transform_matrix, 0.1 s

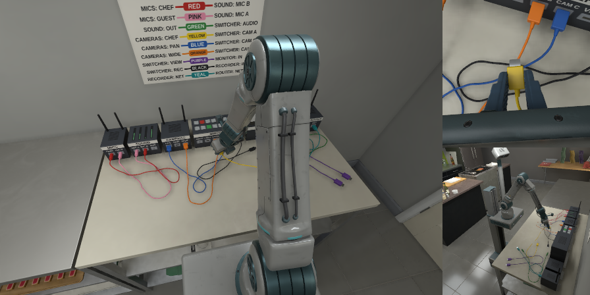R 556 25 96, 38 15 -91, 36 -93 0, 20. Base. Camera 1 134 738, 66 -13 -74, -20 -98 0
matrix: 0.850 0.360 0.384 0.556 0.330 -0.933 0.145 0.025 0.411 0.003 -0.912 0.096; gripper: 0.020
base: 0.000 0.000 0.000

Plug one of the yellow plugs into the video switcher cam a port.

matrix: 0.896 0.172 0.409 0.584 0.158 -0.985 0.066 0.054 0.414 0.005 -0.910 0.085; gripper: 0.000
